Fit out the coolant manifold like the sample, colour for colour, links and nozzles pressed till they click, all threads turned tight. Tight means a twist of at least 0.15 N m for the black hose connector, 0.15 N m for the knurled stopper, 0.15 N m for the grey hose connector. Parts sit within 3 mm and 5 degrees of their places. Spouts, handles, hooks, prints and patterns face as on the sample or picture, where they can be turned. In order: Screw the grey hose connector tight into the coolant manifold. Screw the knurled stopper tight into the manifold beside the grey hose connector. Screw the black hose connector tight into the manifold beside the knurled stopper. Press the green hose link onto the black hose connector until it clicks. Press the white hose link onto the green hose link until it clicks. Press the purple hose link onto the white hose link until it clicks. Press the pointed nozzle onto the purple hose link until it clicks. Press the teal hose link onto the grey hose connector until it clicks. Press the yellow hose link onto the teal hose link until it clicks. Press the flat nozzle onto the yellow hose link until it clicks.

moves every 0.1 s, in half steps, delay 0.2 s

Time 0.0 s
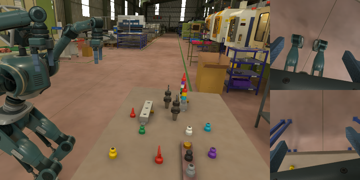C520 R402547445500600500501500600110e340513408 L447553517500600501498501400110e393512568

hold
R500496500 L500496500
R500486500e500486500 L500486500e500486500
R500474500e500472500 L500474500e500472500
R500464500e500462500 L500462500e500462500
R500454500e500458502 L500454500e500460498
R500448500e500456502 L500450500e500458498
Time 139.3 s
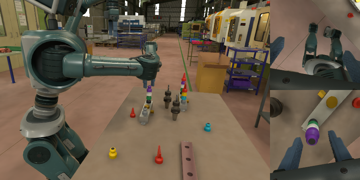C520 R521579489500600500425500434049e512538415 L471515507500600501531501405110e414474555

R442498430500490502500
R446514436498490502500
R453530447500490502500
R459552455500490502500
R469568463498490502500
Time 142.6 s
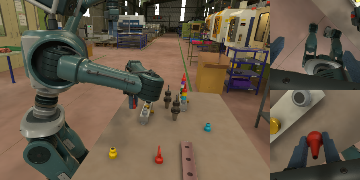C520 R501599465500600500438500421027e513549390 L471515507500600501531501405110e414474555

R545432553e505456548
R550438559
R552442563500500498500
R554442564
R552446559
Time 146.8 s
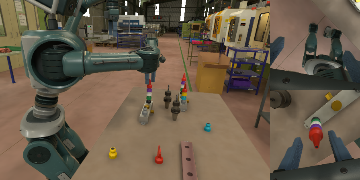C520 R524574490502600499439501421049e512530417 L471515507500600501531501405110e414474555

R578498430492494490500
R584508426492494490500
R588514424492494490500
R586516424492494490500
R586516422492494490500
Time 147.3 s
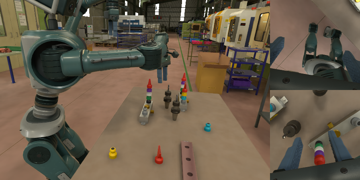C520 R541569475510599494444500417049e514526407 L471515507500600501531501405110e414474555

R586516424492494490500
R588514424494494488500
R586516426494494488500
R584520426494494490500
R580528430494494490500
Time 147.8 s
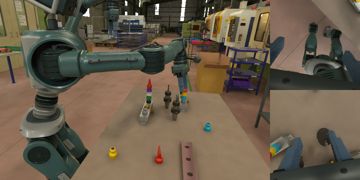C520 R565573455520597488448500414049e515527397 L471515507500600501531501405110e414474555

R570542440492494488500
R557556452492494488500
R543570463494494488500
R531578473496494490500
R520570483496496492500
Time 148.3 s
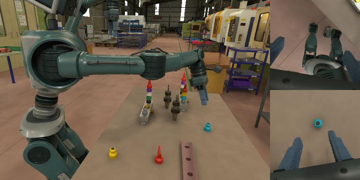C520 R585583438530594484453500412049e515532393 L471515507500600501531501405110e414474555

R512554490496496494500
R506530498
hold
hold
hold
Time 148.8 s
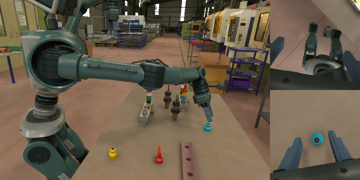C520 R590599433536591482457500410049e515540392 L471515507500600501531501405110e414474555

hold
R500516500
R498536500
R498552500
R500556500
R500546500
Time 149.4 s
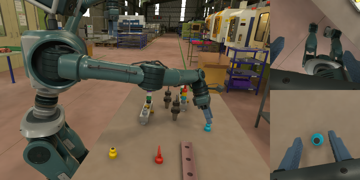C520 R590603433537591482457500410049e515541393 L471515507500600501531501405110e414474555

R500530500500500500460
R500512500500500498460
R500504500500500500460
R500498500500500500464
hold
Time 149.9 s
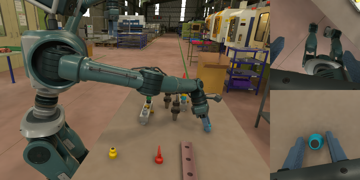C520 R590613434537591482456500410036e514546395 L471515507500600501531501405110e414474555

hold
hold
R500478500
R498456500
R488440500
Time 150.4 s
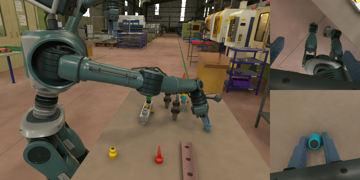C520 R590612433537591482456500410027e514546395 L471515507500600501531501405110e414474555

R472434497
R450440495
R430454494
R410466493502502502500
R398474493
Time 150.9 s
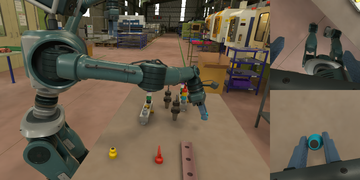C520 R582596433538591482457500410027e515539386 L471515507500600501531501405110e414474555

R392478497500500502500
R390480503
R392480515e495488482
R395478529e502484504
R401478543
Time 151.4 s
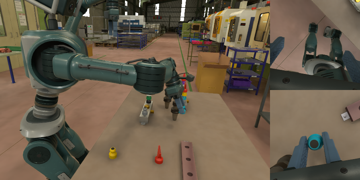C520 R554589432538591483457501410027e511535370 L471515507500600501531501405110e414474555

R404480553
R408480563
R410480568e514470574
R412486566e512448578
R416496560e506460580
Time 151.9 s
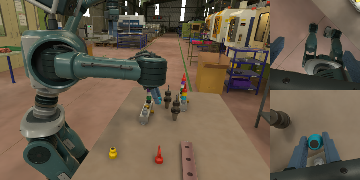C520 R528583445537591482457500410027e513532378 L471515507500600501531501405110e414474555

R433510542e502478560
R453520525e499482542
R478514509e497484522
Re500498504
R500500500
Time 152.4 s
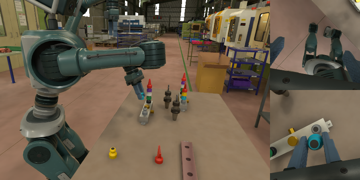C520 R511585457537591482457500410027e515523396 L471515507500600501531501405110e414474555

hold
R502502500
R510504494
R518506489498500500500
R524510487
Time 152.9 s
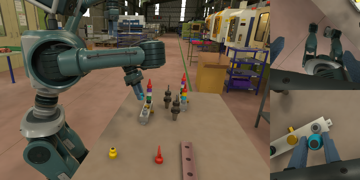C520 R511585457537591482457500410027e515523396 L471515507500600501531501405110e414474555

R524514489
R518520493
R510522494
R506522496
R502522500
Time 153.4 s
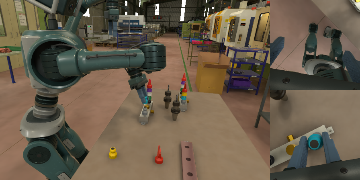C520 R516589454537591481457499410027e515525393 L471515507500600501531501405110e414474555

R500526500
R498528500
R498530500
R500532500
R500538502
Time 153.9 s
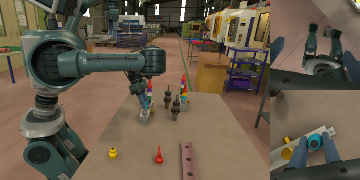C520 R516596454537591481457499410027e515528393 L471515507500600501531501405110e414474555

R502546502500500500500e500518512
R502548502500500502500
R500548502
hold
R506504502500500502500 L508502502
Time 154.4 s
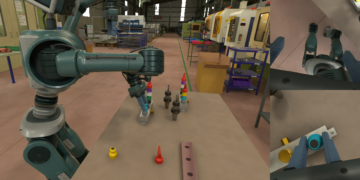C520 R517598454540589480456500410027e515530395 L470515507501600501531501405110e414474555

hold
R506504502500500500500
hold
hold
R504502502
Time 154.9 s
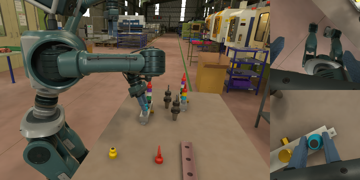C520 R517598454539590480456499410027e515529395 L470515507500600501531501405110e414474555

hold
R502500500
hold
R500500498
R498500498500500502500
R496498498500500504500
R496496498
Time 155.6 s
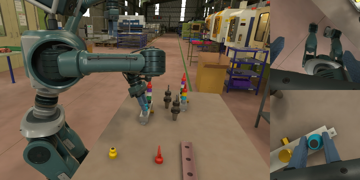C520 R517598454540590481456500410027e515529394 L471515507500600501531501405110e414474555

R496494498
hold
hold
R496496498498500502522
R496494496
R498478498498498502500
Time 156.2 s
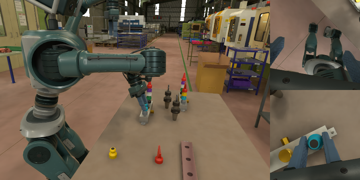C520 R517598454539590481456500410029e515529394 L471515507500600501531501405110e414474555

R502464498500494502500
R506458484500482500500
R511464464498468498500
R520480437498456496500
R524494417500448496500
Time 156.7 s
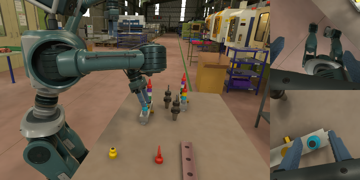C520 R517590451540590484465499406049e515525390 L471515507500600501531501405110e414474555

R525504407500444496500e450496349
R525510405500444496500e430504348
R521512409500446496500e412516353
R517512410502446496500e390524359
R504514418502444496500
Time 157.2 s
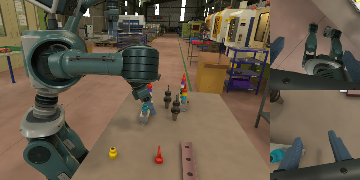C520 R524590428547588506514499401049e504523356 L471515507500600501531501405110e414474555

R490512426502444496500
R470512431502444496500
R452512435504446496500
R434512442504446494500
R419512448504444494500e347532470
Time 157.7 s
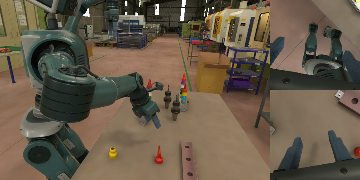C520 R521593407541586531561500421049e471531325 L471515507500600501531501405110e414474555

R409512451504444496500e354522488
R405512453504444498500e366516502
R403514451502444498500e378502511
R405514451504448500500e395500519
R425510462504460500500
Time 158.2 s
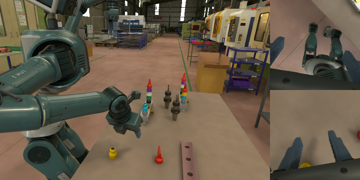C520 R498596393522583551592499461049e431539318 L471515507500600501531501405110e414474555

R447508472502472500500
R472504485
hold
hold
R500502500500498500500
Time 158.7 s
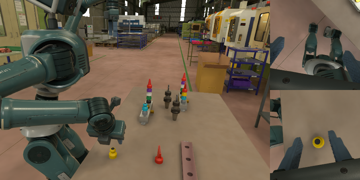C520 R483598386509582557599499486049e412538322 L471515507500600501531501405110e414474555

hold
hold
R502518500
R502538500498500502500
R500552500e522504493
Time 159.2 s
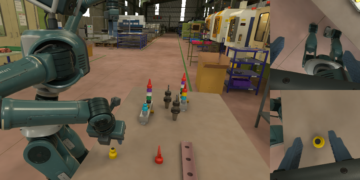C520 R483599386509582557599499486049e412538322 L471515507500600501531501405110e414474555

R500556502e524510495
R500546500e518510497
R500532500500500500460
R500516500500500500460
R500502500500500500460
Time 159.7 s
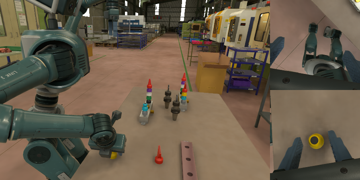C520 R483612386508582557599500486048e418539320 L471515507500600501531501405110e414474555

R500498500500500500466
hold
hold
R502482500
R506462502
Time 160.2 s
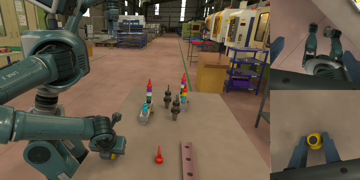C520 R483613386508582557599500487027e419539320 L471515507500600501531501405110e414474555

R528452511
R553452522e554508490
R577458528e586508486
R591464533e608498489
R597470535e618492497
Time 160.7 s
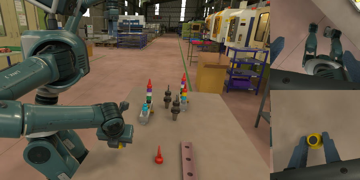C520 R491602389507582556599500487027e423539319 L471515507500600501531501405110e414474555

R595472537
R583474540
R569474544
R553474553
R536472563
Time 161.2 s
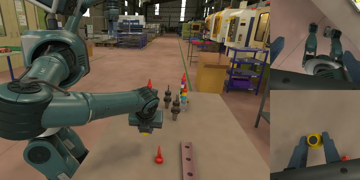C520 R515594399507582557599501487027e453536319 L471515507500600501531501405110e414474555

R516472576
R500470586
R485472594
R479472597500500500500e571466546
R475472599e573462552
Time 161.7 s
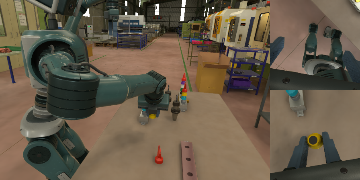C520 R521586419507582557599500487027e473530326 L471515507500600501531501405110e414474555

R475470595
R480478575
R487484552 L500500500
R493492526
R498498508
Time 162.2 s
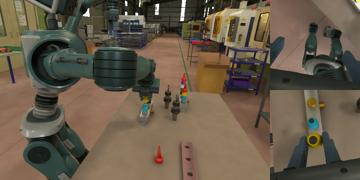C520 R515580443507582556599500487027e491522339 L471515507500600501531501405110e414474555

hold
hold
hold
R504502516
R505506530
R505510540
